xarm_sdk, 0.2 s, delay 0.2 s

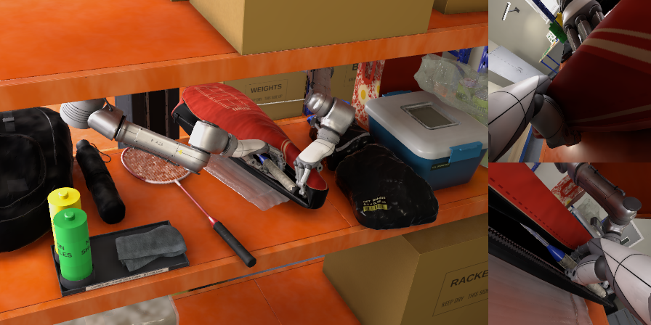R 642 -150 54, 32 27 -91, 28 89 37, 19, tips 21 63 129, 25 97 136, 6 99 137, -11 100 131. L 769 -111 48, 17 -13 -98, 4 99 -12, 23, tips 12 -13 133, 25 -51 135, 7 -54 137, -11 -82 131. Base. Camera 1612 -1269 1064, -57 61 -55, 70 71 5
right.set_servo_cartesian([641.7, -150.0, 53.9, 158.1, 11.7, 157.6])
right.set_gripper_position(152)
right.move_thumb(21.1, 63.2, 129.0)
right.move_index(25.3, 97.5, 135.7)
right.move_middle(6.4, 98.5, 136.6)
right.move_ring(-11.1, 100.1, 131.1)
left.set_servo_cartesian([768.9, -110.7, 47.9, -172.7, 10.1, 178.8])
left.set_gripper_position(192)
left.move_thumb(12.5, -13.0, 133.5)
left.move_index(25.1, -51.5, 134.8)
left.move_middle(6.8, -53.8, 136.7)
left.move_ring(-11.0, -82.2, 131.2)
base.move(0.0, 0.0, 0.0)

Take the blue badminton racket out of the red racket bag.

right.set_servo_cartesian([639.9, -150.6, 57.0, 157.4, 12.2, 157.2])
right.set_gripper_position(25)
right.move_thumb(24.0, 90.1, 110.1)
right.move_index(22.8, 70.6, 133.2)
right.move_middle(6.5, 84.5, 133.6)
right.move_ring(-11.3, 91.9, 131.1)
left.set_servo_cartesian([773.2, -109.2, 38.9, -179.1, 11.1, 177.7])
left.set_gripper_position(59)
left.move_thumb(13.5, -26.2, 133.5)
left.move_index(23.1, -45.0, 132.2)
left.move_middle(6.3, -47.2, 133.2)
left.move_ring(-11.0, -80.0, 130.9)
base.move(0.1, 0.0, 0.0)
